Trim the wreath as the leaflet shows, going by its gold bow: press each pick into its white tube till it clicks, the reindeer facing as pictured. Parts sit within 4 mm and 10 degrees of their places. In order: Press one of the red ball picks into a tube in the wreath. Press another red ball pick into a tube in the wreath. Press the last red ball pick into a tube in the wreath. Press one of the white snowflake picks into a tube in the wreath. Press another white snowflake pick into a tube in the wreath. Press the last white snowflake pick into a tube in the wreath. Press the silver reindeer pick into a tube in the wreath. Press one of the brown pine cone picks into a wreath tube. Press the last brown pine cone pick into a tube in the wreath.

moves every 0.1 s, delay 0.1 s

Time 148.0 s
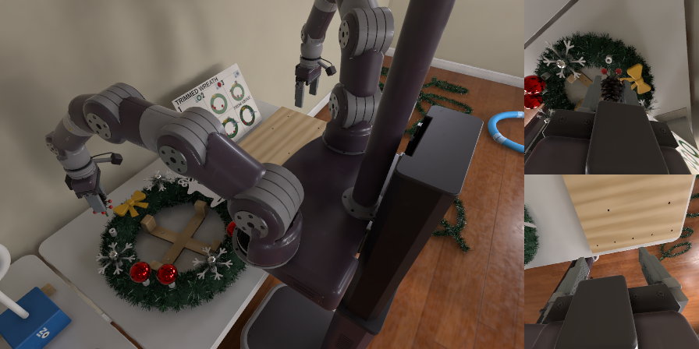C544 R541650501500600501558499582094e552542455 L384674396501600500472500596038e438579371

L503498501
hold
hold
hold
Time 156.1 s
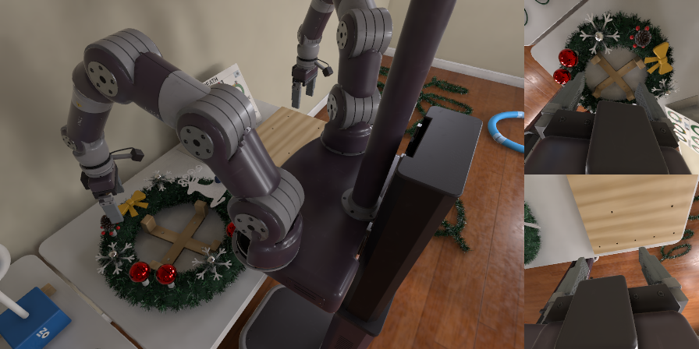C544 R539650500500600501557500582094e549542453 L407659384500600500471500596094e450553361

hold
hold
hold
hold
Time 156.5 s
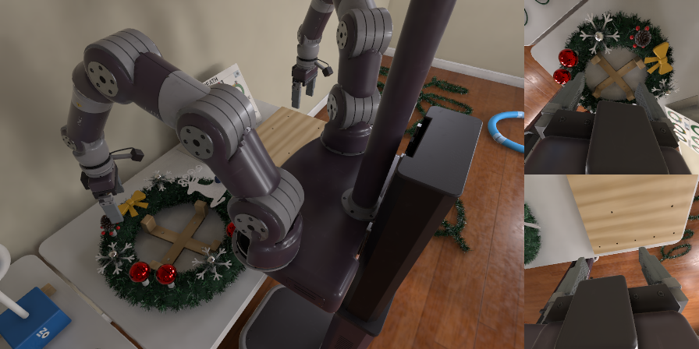C544 R539650501500600501557500582094e549542453 L407659384500600500472500596094e450553361

done
